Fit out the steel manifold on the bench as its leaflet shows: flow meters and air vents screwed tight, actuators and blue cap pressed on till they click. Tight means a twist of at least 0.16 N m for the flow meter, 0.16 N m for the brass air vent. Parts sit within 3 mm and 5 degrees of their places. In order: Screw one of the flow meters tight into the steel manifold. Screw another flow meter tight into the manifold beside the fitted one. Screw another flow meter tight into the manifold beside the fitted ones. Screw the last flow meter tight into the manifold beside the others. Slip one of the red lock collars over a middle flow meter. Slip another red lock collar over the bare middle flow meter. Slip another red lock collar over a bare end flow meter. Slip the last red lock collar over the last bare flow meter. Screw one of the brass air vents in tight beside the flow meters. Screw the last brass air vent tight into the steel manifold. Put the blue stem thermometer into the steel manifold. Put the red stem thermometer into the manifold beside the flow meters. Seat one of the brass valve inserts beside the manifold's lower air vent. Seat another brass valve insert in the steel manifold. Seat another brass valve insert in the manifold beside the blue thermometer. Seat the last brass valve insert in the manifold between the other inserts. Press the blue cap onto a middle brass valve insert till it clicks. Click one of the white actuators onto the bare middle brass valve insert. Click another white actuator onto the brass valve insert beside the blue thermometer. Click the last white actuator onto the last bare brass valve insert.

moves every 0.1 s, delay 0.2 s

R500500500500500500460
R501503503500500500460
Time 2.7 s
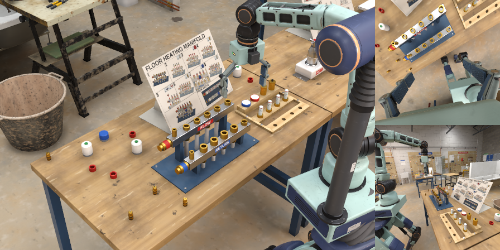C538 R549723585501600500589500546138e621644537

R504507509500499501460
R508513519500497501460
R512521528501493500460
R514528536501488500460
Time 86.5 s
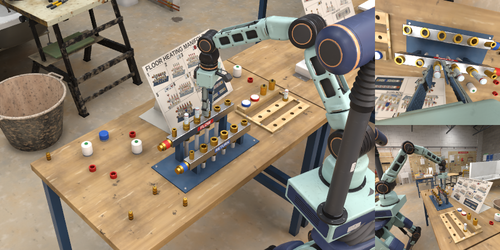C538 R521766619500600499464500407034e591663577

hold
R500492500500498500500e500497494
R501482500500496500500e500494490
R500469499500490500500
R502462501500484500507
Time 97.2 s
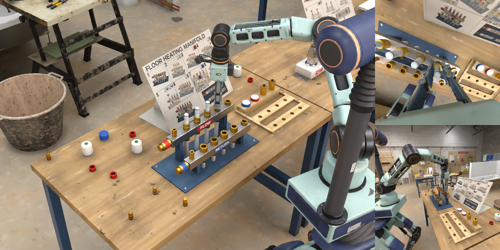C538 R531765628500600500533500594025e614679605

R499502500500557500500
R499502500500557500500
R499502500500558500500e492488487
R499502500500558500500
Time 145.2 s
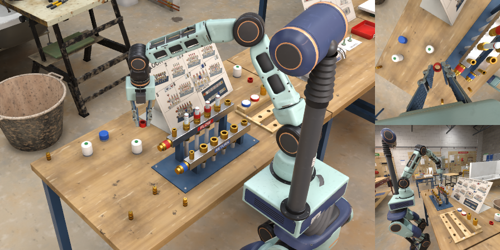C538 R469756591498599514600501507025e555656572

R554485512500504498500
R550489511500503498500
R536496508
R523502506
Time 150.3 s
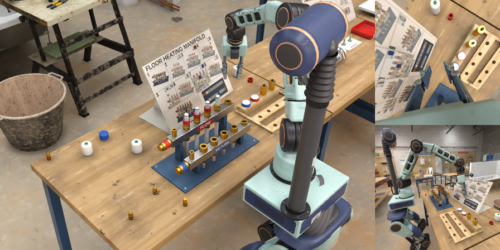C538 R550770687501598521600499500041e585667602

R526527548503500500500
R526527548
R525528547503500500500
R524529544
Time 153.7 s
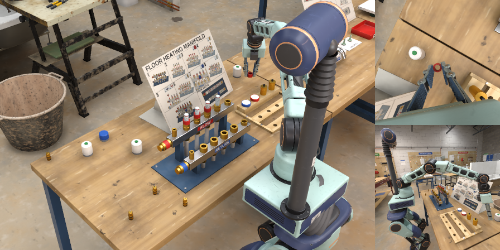C538 R572789724501596527600499498025e590692622

R481468456498503500500
R479472454499503500500
R479474453499504500500
R479475452498504500500e494469465
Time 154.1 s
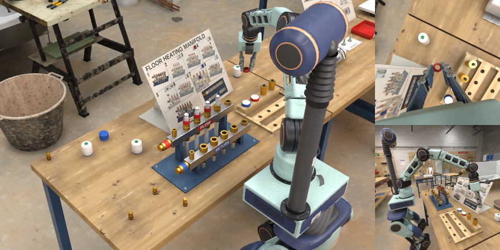C538 R564773706502596527600500492025e587672607

R478476451498504500500
R479479451499504500500
R477480450499504500500
R477481450498504500500
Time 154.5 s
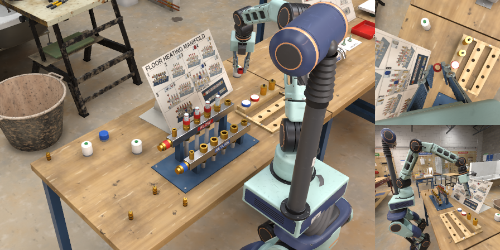C538 R555763684504596527599500486025e584658590

R477482450498504500500
R477483449499504500500
R477485449499504500500
R476486449499504500500
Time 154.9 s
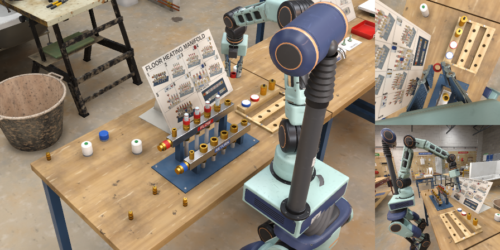C538 R545754662506596526598500480025e581650572

R477488449499504500500
R478490450499503500500
R479494454
R485499467498501500500
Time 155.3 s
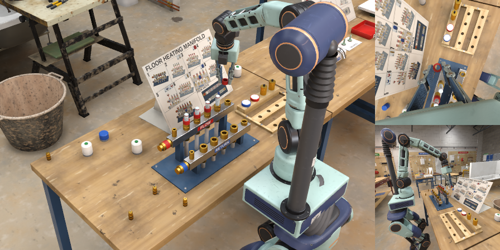C538 R536749640507596526597500474025e581646557

R490503481
R495504493
R498502498
hold
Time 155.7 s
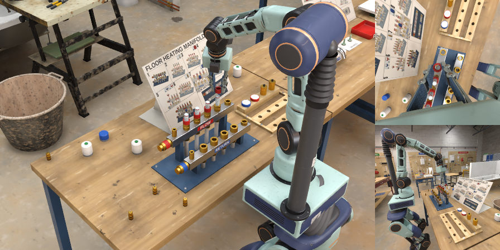C538 R530748627508597525596499473025e581645553

hold
R501503500
R502507499
R501509499
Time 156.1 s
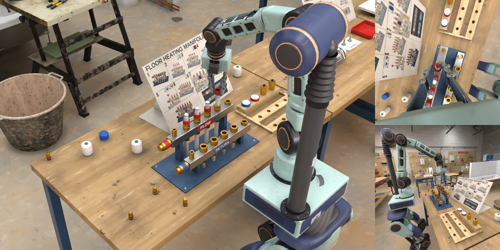C538 R530749627507597525596500473025e581645553

R500509500
R500512500
R500516500
R500519500
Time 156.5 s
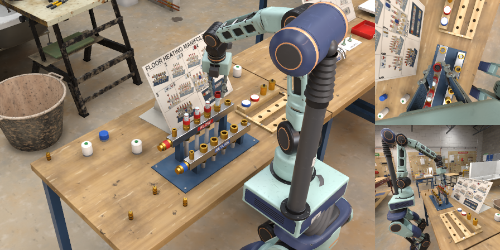C538 R530753627507597525596499473025e580645555

R500518500
R500513500
R500509500
hold
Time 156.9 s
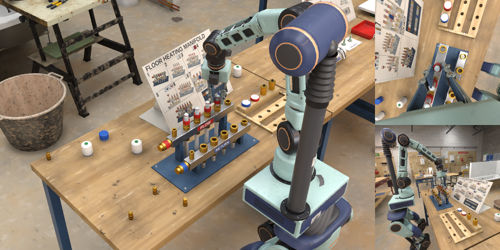C538 R530761627507597525596499473025e579646558

hold
R500500500500499500510
R500500500500499500509
hold
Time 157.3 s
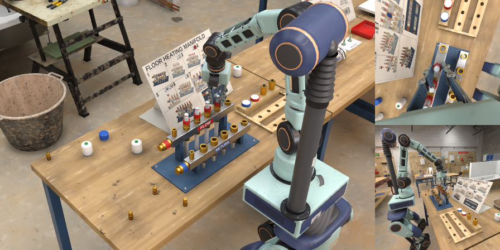C538 R530762627507597525596499474026e578646559

hold
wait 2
R500493500500501500500
R500484500500501500511
R501475500
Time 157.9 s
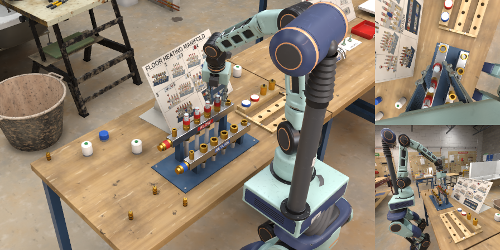C538 R530762627507597525596499474034e579646558

R502471501
R507476509500498500500
R515488518499493500500
R523498529497482500500
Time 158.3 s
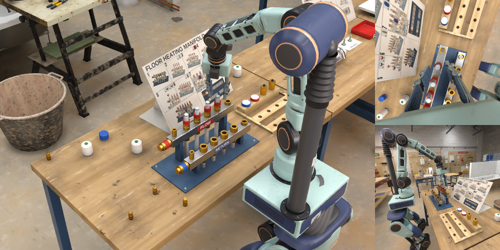C538 R531750628507597525596500474045e581645553

R530506537496472500500
R533512541496465500500
R533514540496461499500e510506533
R533516540496458498500
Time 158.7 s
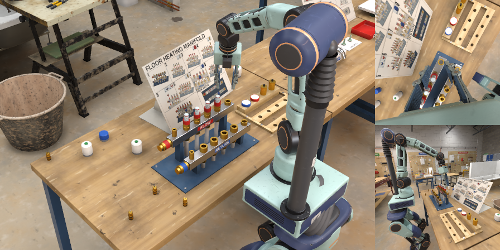C538 R542751641499598521600500505045e583646559

R535518540496457498500
R533520540496458497500
R534520540497458496500
R534522540498457495500
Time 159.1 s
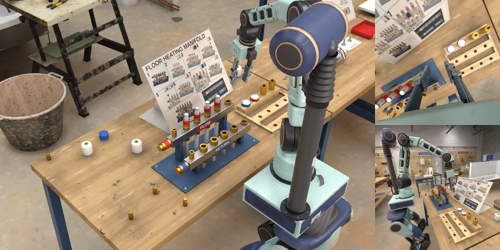C538 R556758659491599510578501563045e590652579

R533522540499457495500
R532523539500458495500e520533541
R532525538500459495500
R530525536501465495500
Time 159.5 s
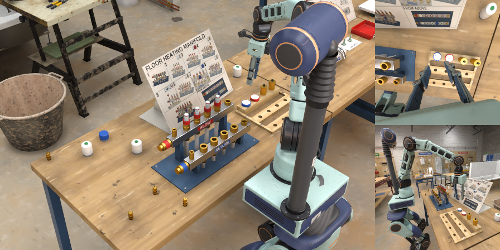C538 R571767676494600500524501597045e598666600

R525524532502474496500
R518520522502485498500
R510515512502494499500
R504507505
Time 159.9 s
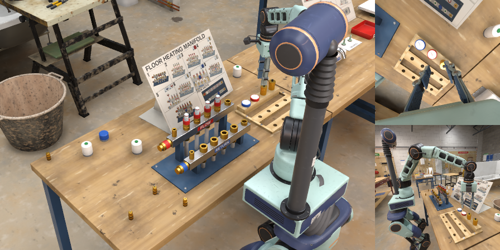C538 R583778691499600498478502598045e603679612

hold
R500500500
hold
hold
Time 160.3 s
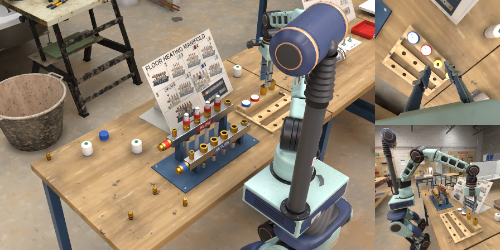C538 R585781693500600500475500597045e603680613

R499504501
R498510501499499499500
R498516501
R499519501500500500500
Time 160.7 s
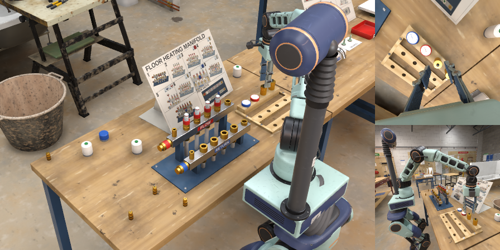C538 R585783693501600499475501597045e603682614

R500517500
R500511500
R500506500
hold
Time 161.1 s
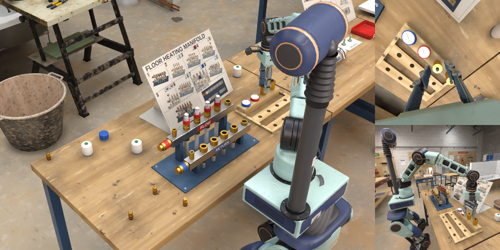C538 R585790693501600499475501597045e603684616

hold
R500499500500500500460
R500500500500500500460
R500500500500500500460
R500500500500500500463
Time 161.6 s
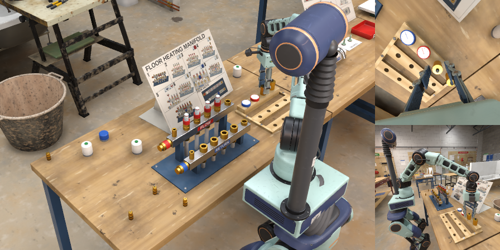C538 R585790693501600499475501597042e603684616

hold
hold
hold
hold
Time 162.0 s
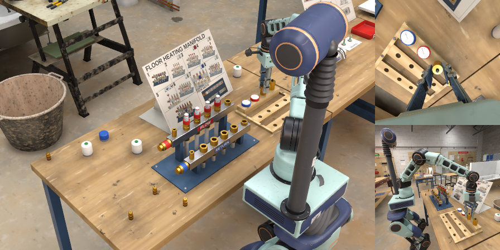C538 R585791693501600499475501597028e603684616

R500491500
R499481498500498500500
R493469492500488500500
R487463484500475500500
R481463476500461500500
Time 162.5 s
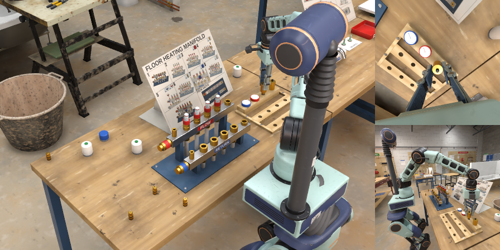C538 R583783692500600499467501595028e603681613

R477467470499451500500
R474472467499446500500e507480479
R472475466499445500500e508483480
R471478464499446500500
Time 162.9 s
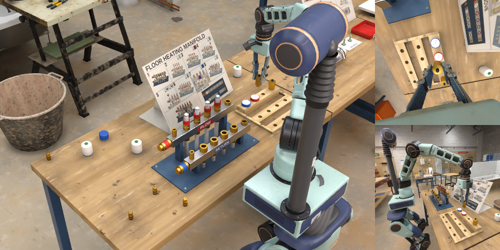C538 R574768680501600500414501551028e605670603

R470480463498446500500
R469482462498444500500
R470485463499446501500e510494488
R476490468499456501500e528511503
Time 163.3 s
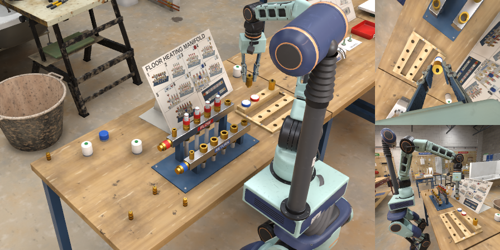C538 R561759664501600500404501471028e606663594

R482493475498466500500e542532522
R484494481498471501500e545551536
R483494481499472501500e538566544
R483495479499474501500e523572545
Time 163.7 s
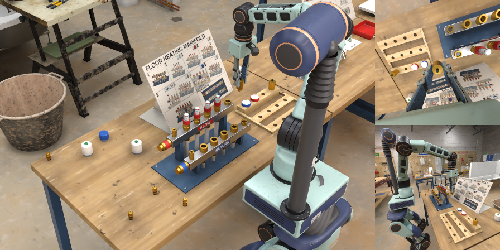C538 R552756651501600500436500423028e621674600

R482497478499476500500e506576545
R482500478499479500500e491575542
R485504482499487500500e487547526
R489507486499494499500e491513509
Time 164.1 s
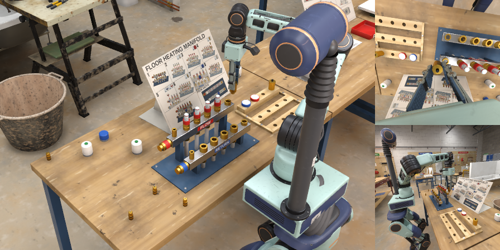C538 R543754641500600500471500404028e626705619

R494505492499498499500e496497501
hold
hold
hold
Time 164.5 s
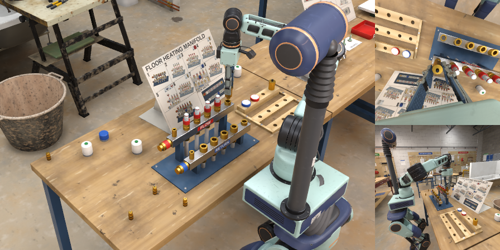C538 R541755639501600500474500403028e624708621

R499504500
R499508500500500501500
R500508500
R501506500
